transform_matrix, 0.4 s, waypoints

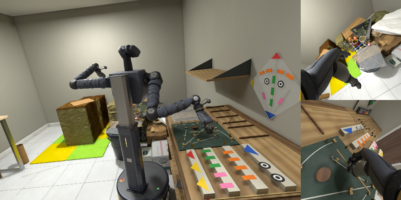R -127 -627 917, 0 0 -100, -74 -67 0, 2, tips 15 40 124, 24 61 125, 6 53 125, -10 42 59, -22 40 53. L 319 500 1210, 0 -1 -100, -97 -26 0, 96, tips 15 12 123, 21 -106 124, 4 -106 125, -13 -107 122, -28 -104 102. Base. Camera -1091 -650 1427, 89 38 -27, 36 -93 -11
right matrix: 0.672 -0.740 0.004 -0.127 -0.740 -0.672 0.002 -0.627 0.001 -0.005 -1.000 0.917; gripper: 0.002; thumb: 0.015 0.040 0.124; index: 0.024 0.061 0.125; middle: 0.006 0.053 0.125; ring: -0.010 0.042 0.059; little: -0.022 0.040 0.053
left matrix: 0.260 -0.966 0.001 0.319 -0.966 -0.260 -0.005 0.500 0.005 0.000 -1.000 1.210; gripper: 0.096; thumb: 0.015 0.012 0.123; index: 0.021 -0.106 0.124; middle: 0.004 -0.106 0.125; ring: -0.013 -0.107 0.122; little: -0.028 -0.104 0.102
base: 0.000 0.000 0.000

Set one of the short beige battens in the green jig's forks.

right matrix: 0.646 -0.763 0.004 -0.144 -0.763 -0.646 0.002 -0.622 0.001 -0.004 -1.000 0.901; gripper: 0.000; thumb: 0.015 0.046 0.122; index: 0.023 0.060 0.124; middle: 0.006 0.047 0.123
left matrix: 0.260 -0.966 0.001 0.319 -0.966 -0.260 -0.005 0.500 0.005 0.001 -1.000 1.210
